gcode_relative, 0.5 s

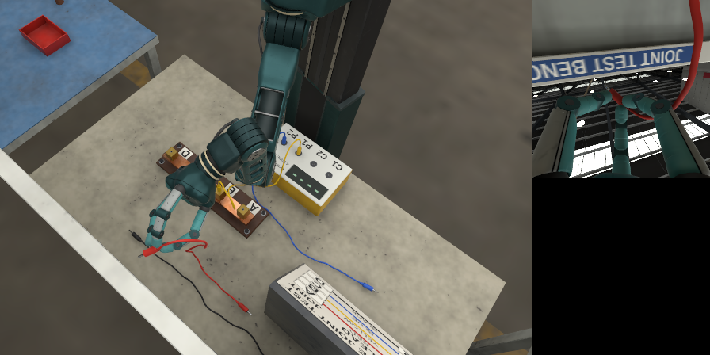R 599 265 505, 90 42 -12, -28 76 59, 14, tips 0 -25 152, 10 6 151, -8 5 149. Base. Camera 624 554 1228, -31 -34 -89, -78 62 4

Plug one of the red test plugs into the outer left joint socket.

G91 G1 X13.1 Y103.2 Z55.8 A16.4 B3.9 C8.1 S0.0
